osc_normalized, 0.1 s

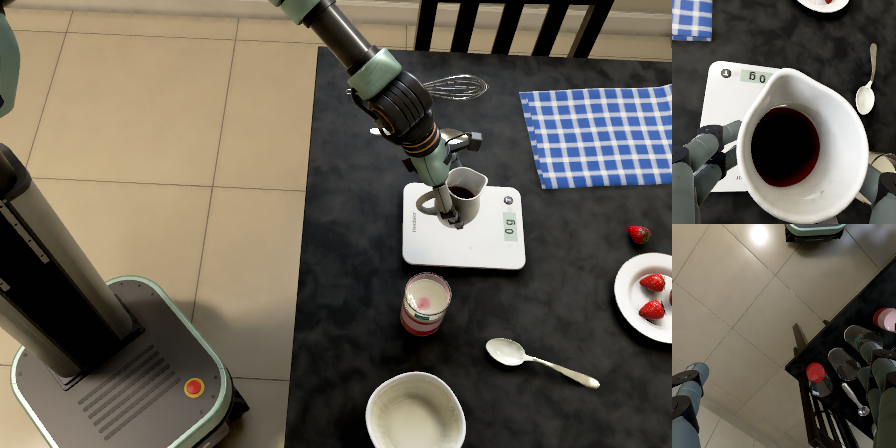R 656 -236 403, 0 0 -100, 0 100 0, 126, tips 0 -75 146, 12 74 147, -12 74 147. L 400 605 154, 44 22 -87, 69 -70 17, 65, tips 0 42 146, 12 -40 147, -12 -40 147. Camera 699 64 1182, -34 31 -89, 67 74 0

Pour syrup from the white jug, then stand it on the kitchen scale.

[0.000, 0.000, 0.000, 0.000, 0.000, 0.000, -1.00, 0.000, 0.000, 0.000, 0.000, 0.000, 0.000, 0.000, 0.000, 0.000, -0.013, 0.043, -0.109, 0.008, -0.004, -0.030, 0.20, 0.000, 0.000, 0.000, 0.000, 0.000, 0.000, 0.000, 0.000, 0.000]
